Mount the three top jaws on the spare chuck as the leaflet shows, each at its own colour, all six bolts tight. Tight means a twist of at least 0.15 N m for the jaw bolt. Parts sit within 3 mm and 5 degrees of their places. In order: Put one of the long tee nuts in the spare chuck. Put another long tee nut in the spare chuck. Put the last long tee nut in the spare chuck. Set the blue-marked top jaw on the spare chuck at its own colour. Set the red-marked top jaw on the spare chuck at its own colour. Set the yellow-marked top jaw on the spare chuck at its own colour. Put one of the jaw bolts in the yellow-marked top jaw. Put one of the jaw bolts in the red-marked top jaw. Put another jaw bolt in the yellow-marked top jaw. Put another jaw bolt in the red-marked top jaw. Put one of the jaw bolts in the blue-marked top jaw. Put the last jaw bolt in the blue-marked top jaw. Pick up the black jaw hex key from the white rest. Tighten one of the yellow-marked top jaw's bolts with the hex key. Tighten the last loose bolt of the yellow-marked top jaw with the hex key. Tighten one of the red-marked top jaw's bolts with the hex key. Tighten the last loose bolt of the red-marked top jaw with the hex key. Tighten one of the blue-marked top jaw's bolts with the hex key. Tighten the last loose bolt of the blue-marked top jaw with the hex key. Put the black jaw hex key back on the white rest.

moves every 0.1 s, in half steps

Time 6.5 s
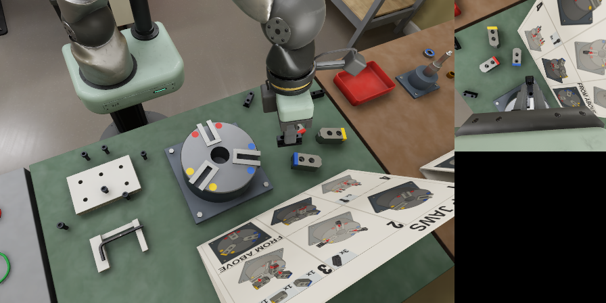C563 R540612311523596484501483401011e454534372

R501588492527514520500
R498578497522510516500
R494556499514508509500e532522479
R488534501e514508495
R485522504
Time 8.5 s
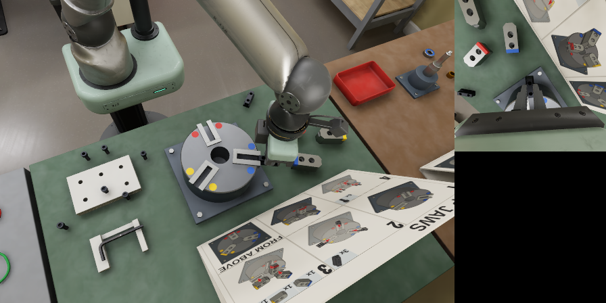C563 R535632310502600498492498400011e466541363

R491502502500500507500
R490500500
R491502502
R488500501
R488500501
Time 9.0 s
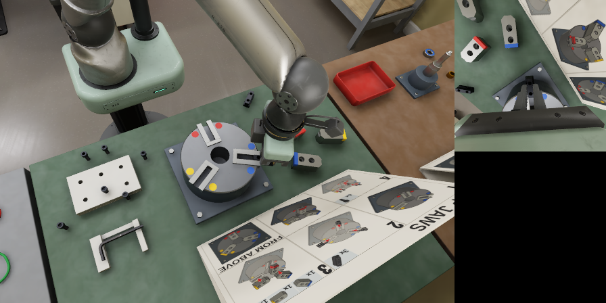C563 R532632310500600498492498400011e465541363

R490500500
R490500500
R488500501
R488500501
R491500502
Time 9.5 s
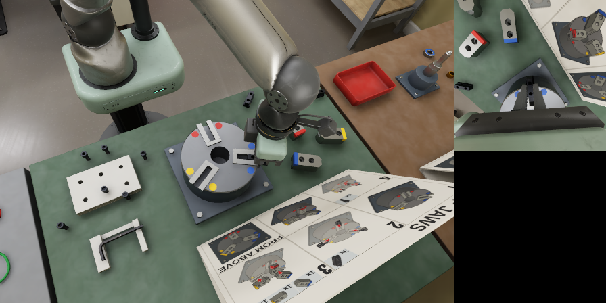C563 R529632311500600498492498400011e463540364

R491500502
R488500501
R488500501
R490500500
R490500500
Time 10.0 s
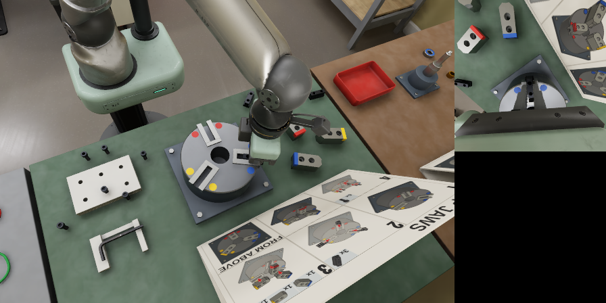C563 R526632311500600498492498400011e462538365

R488500501
R488500501
R488500501
R490500500
hold
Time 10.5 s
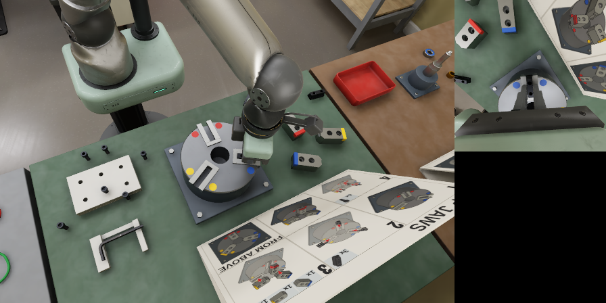C563 R523632311500600498492498400011e460537366

hold
hold
R500500500500500500515
R500500500500500500513
hold
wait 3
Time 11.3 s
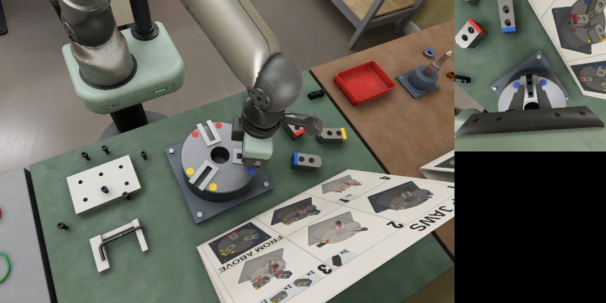C563 R523632311500600498492498400024e460537366

R502484503
R506466508499498498500
R525462526493494490500
R546470548488490484500
R565480571481486474500
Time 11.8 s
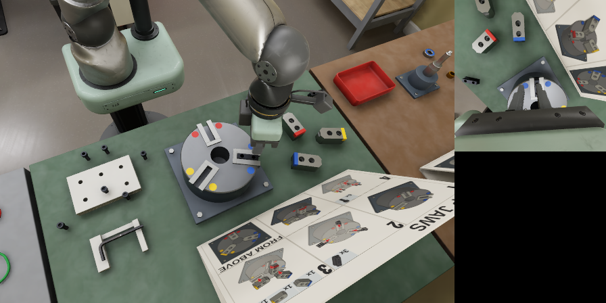C563 R528625317507600494496494400024e456535371

R578492584478484467500
R582500593481482464500
R584506592485482469500
R584512592492482479500
R584518592500482493500
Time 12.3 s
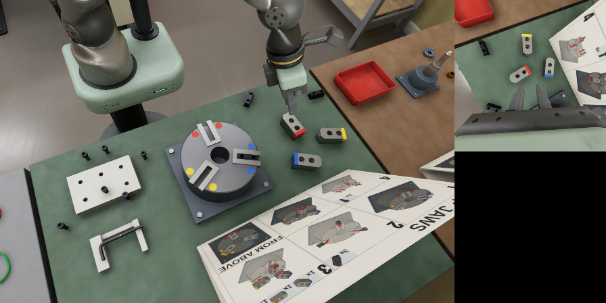C563 R551625342536592482508478403024e454532381

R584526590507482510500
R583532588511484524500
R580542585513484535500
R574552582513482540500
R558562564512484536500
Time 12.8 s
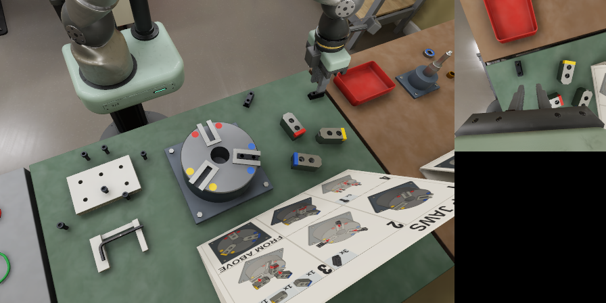C563 R573635366514599496528492404024e480545378

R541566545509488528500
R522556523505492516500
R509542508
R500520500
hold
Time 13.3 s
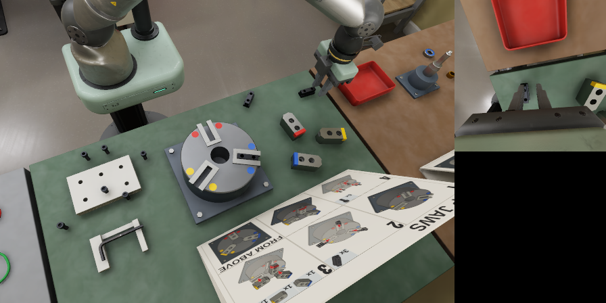C563 R579648372500600500534500406024e494557377

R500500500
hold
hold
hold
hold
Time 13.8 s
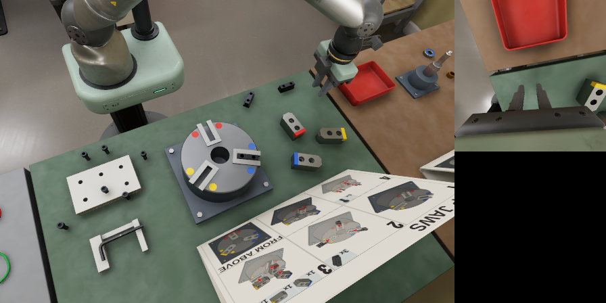C563 R579648372500600500534500406024e494557377

R490486503500498500500
R475474506500496500500
R442474513499492498500
R416484520499490498500
R414496522500492500500
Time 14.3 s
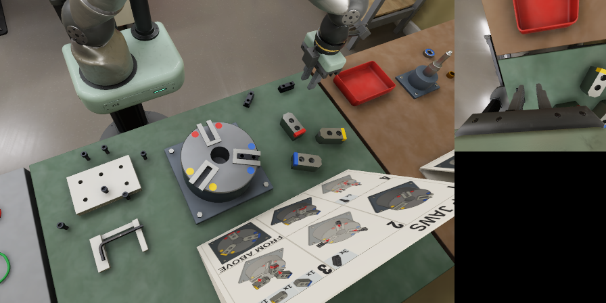C563 R567643375502600500539499408024e484547378

R433510517501492504500
R464522509
R487526502
R497518500
hold
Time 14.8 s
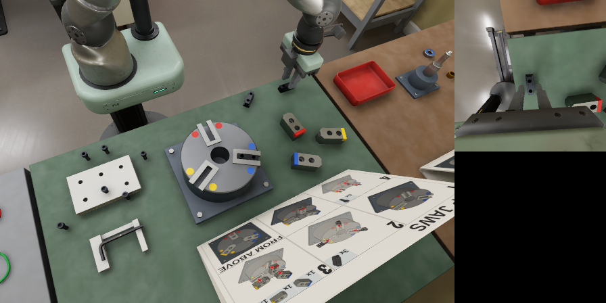C563 R557648378500600500542500409024e479544379

hold
hold
R500508500
R500514500
R500514500
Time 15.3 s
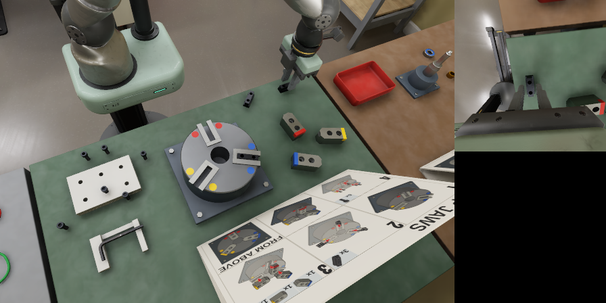C563 R557650378500600500542500409024e480544379

hold
R503502500
R503500500502500499476
R500500500
hold
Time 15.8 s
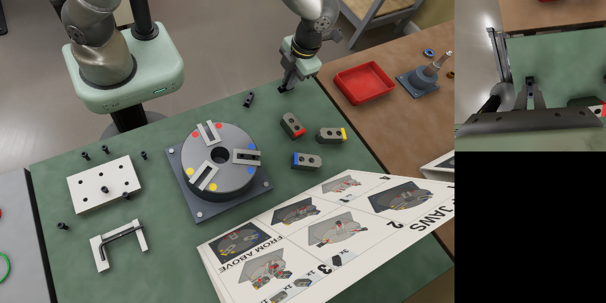C563 R557650378500600501542501409011e480545379

hold
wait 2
R499480498499502498500
R496458498498506497500
R485434494498520491500
R474418485500534483500
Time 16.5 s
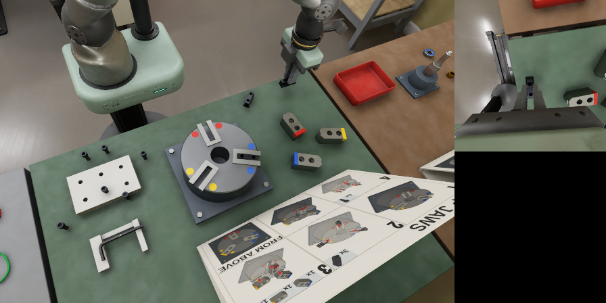C563 R556642377504600499536498407011e474541380

R456404475498542474500
R442402469499548468500
R429406461498550467500
R421414454499548468500
R417424452502548476500
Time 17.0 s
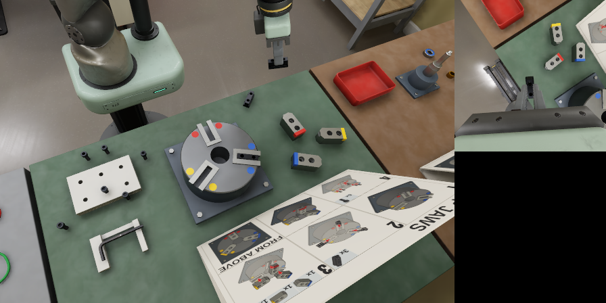C563 R539616367531595491490493401011e439527391

R412432448504548485500
R407442445508548494500
R401454441512546503500
R399476438518548514500
R397502439522548523500
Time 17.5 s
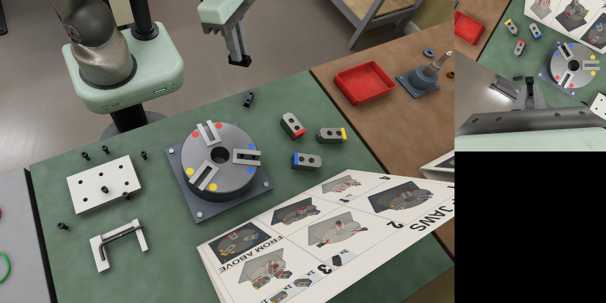C563 R516602353531594485451502413011e418527401

R408540446527548530500
R425574456531548532500
R452594469529546529500
R471598481522542523500
R487582490516532518500
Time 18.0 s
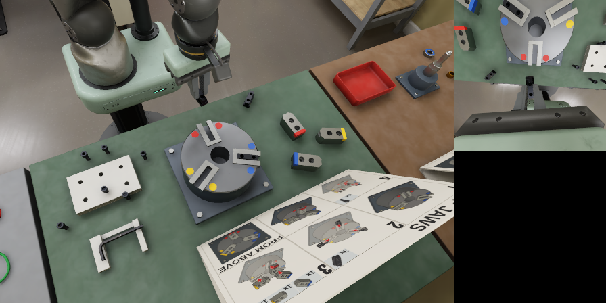C563 R495621341501600504415503448011e431527392

R497558490508520511500
R503538488504510505500
R505524486
R504512489
hold
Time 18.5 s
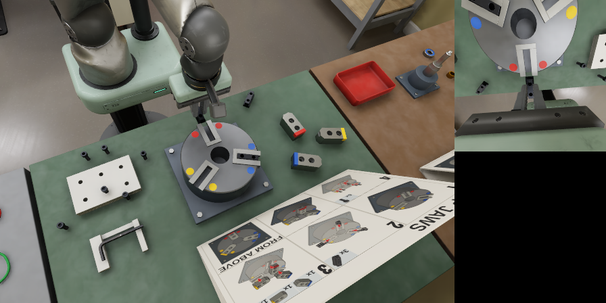C563 R496632338496600509410500457011e439528384

hold
R502498499
R502500496
R502500493
R502500493
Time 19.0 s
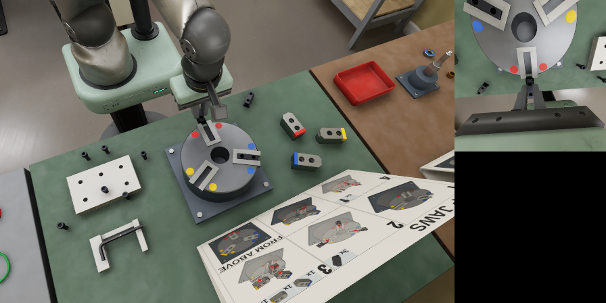C563 R496631337496600509410500457011e439528384

R502500493502500499500
R502498496499500498500
R500498497496500498500
R500498497492500496500
R502500496488500494500
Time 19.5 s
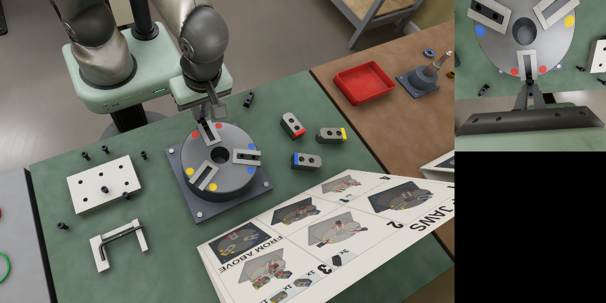C563 R497631336499600505410501457011e439528384

R504500495489500496500
R504500492492500496500
R504500489
R503500490
R504500489
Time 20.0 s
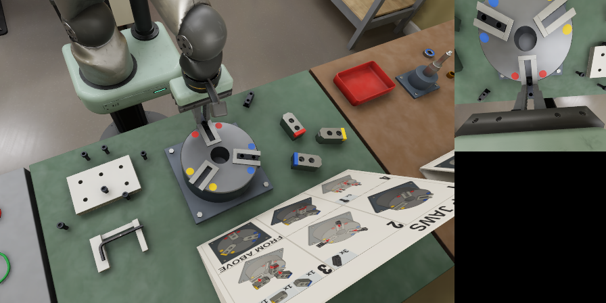C563 R498632334501600500410501456011e438528385

R504500492
R504500492
R504500489
R504500489
R504500489
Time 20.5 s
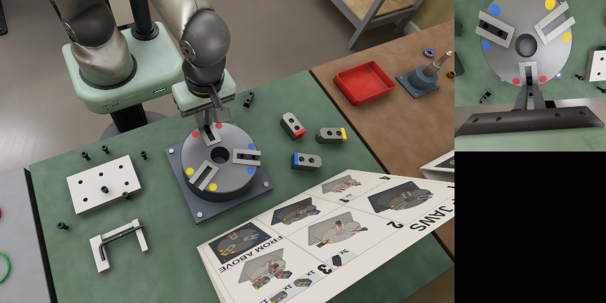C563 R499632331501600500410501457011e440528384

R504500492
R506500491
R504498489
R504500489
R504500489
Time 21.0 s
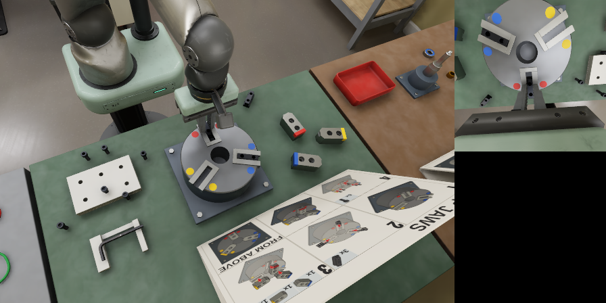C563 R500632328501600500410501457011e441529382

R504500489
R504500492
R504500492
R504498489
R504500489
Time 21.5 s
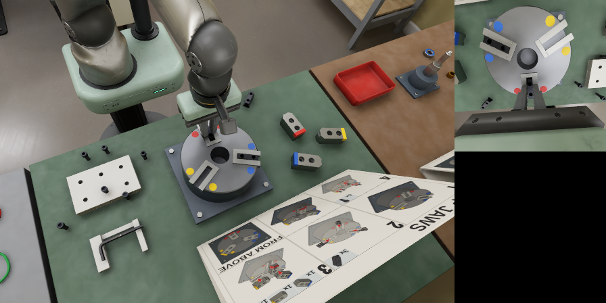C563 R502632326501600500410501457011e443529380

hold
hold
hold
R500500500500500500514
R500500500500500500513
hold
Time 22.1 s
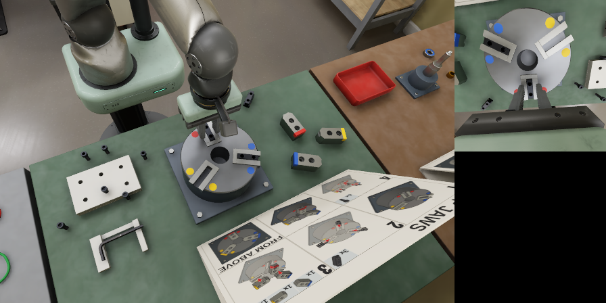C563 R502632325501600500410501457024e444529380

hold
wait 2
R501484502500502500500
R504470505500504500500
R514470522496512495500
R529482543494524492500
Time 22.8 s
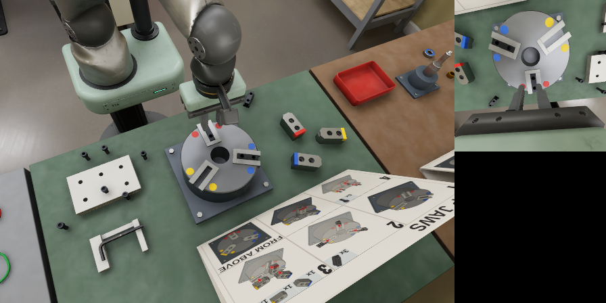C563 R504627329503600498407502463024e441529382

R545496567492536486500
R559508583490544480500
R565518594497548482500
R565528594507548490500
R564542589514550502500
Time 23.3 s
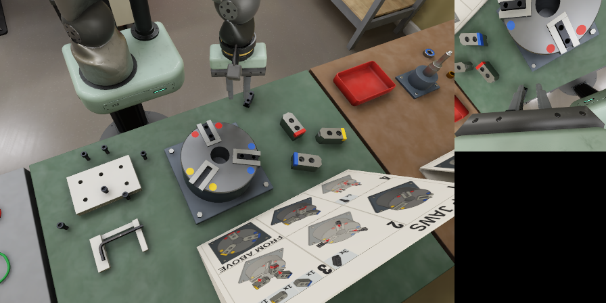C563 R519630350513599492401513500024e440528388

R559552583517550512500
R545560561514544515500e582520483
R527562540508534514500
R514552522504520509500
R505538506502510503500
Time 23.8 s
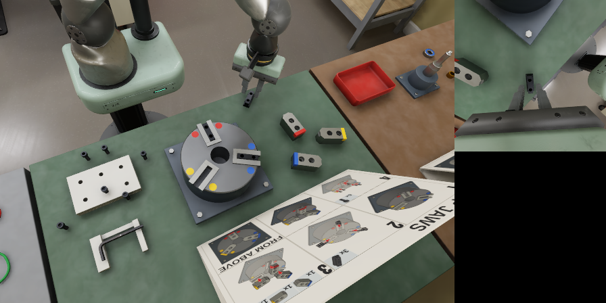C563 R529646365499600500407500537024e459533384

R500518500
hold
R500500500
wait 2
R500508500502498499500
R500514500
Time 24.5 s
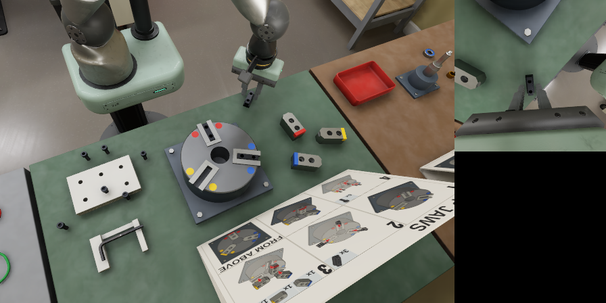C563 R529649365500600500407500537024e461534383

R502512499
R500508500
R500504500
hold
R500500500500500500476
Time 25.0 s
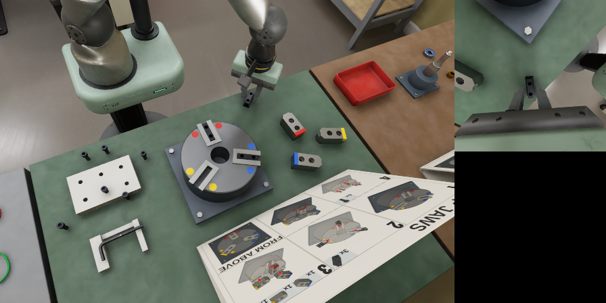C563 R529651365500600500407500537024e462534383

R500500500
hold
hold
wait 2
R500480500
R499456496499502498500
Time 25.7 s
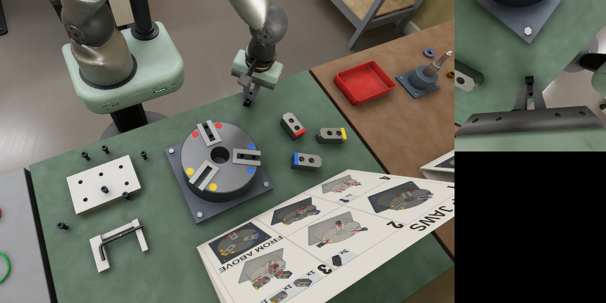C563 R529649365500600501407500537011e461534383

R491430482496504491500
R482410466492504486500
R472402449487506480500
R467408435485506476500
R461414424485506476500
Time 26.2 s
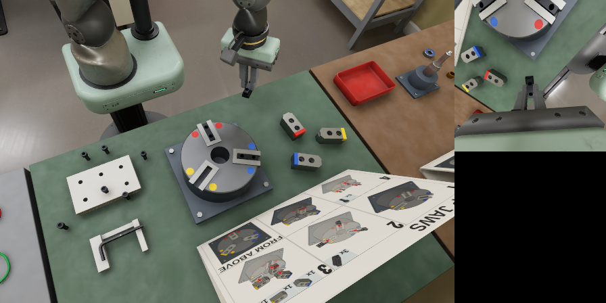C563 R524626354516598491410518540011e440527390

R459422418483506478500
R457430412481508482500
R454436407483508488500
R451444404486508495500
R450450400491508502500
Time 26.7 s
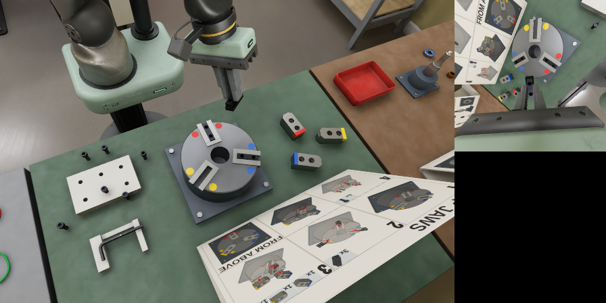C563 R513608332529593477417536542011e425526395

R451462397496508508500
R448476394501508514500
R447496392506508518500
R447516395511508522500
R454546407515508524500
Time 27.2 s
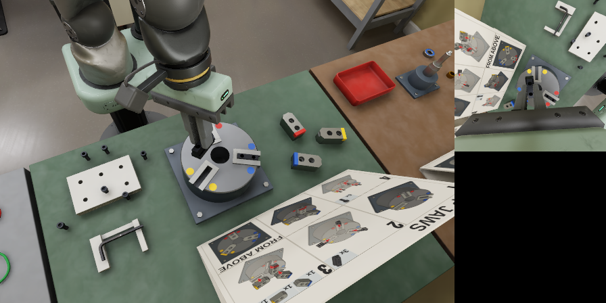C563 R497602300514596477416524549011e436528384

R461574421517508522500
R474594445517508520500
R485600469515506516500
R493584488508504511500
R499558498505504506500
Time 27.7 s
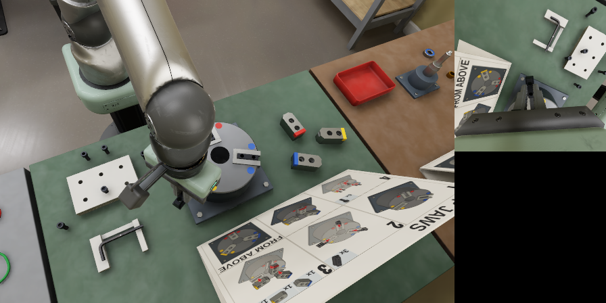C563 R491626287496600491417502556011e453535366

R506536508
R510524513
R507510510
hold
hold
hold
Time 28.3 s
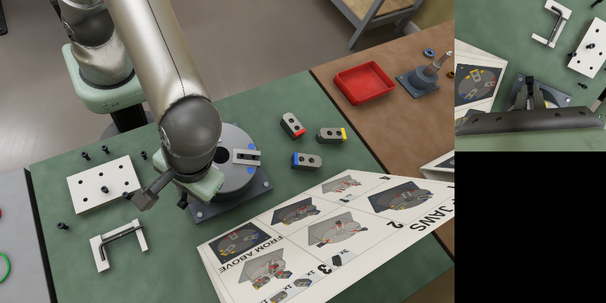C563 R492631288495600492418500557011e455536365

R500500500
R501500502
R502500506499498498500
R503500508
R504498505
R504498502502500499500
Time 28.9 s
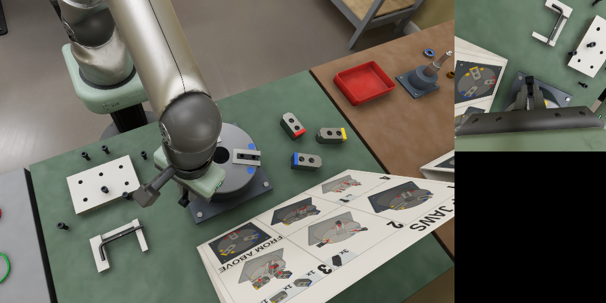C563 R493631290496600492417501556011e454535366

R502498503505500496500
R501500502508500494500
R502502503511500492500
R504502505510500493500
R505500506506500495500
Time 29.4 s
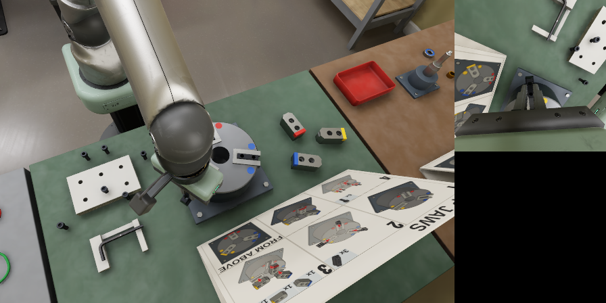C563 R493632291501600499417501556011e454536364

R506500508
R504500509
R506500511
R507500510
R506500508
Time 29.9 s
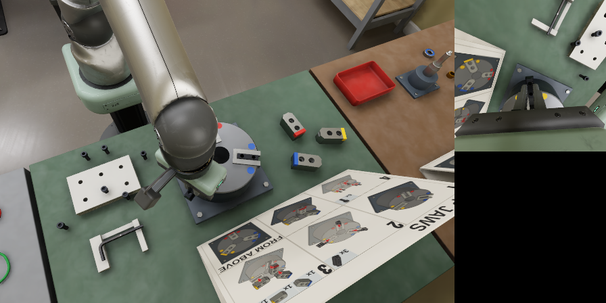C563 R495632293502600500417501556011e453535365

R506498508
R506498508
R506500508
R506500508
R504500509
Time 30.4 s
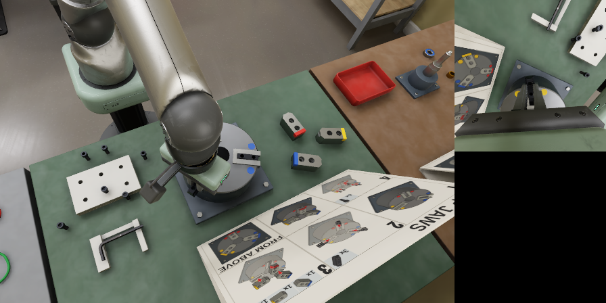C563 R497632295502600500417501556011e453535366

R506500511
R507500510
R506500508
R506500508
R506498508
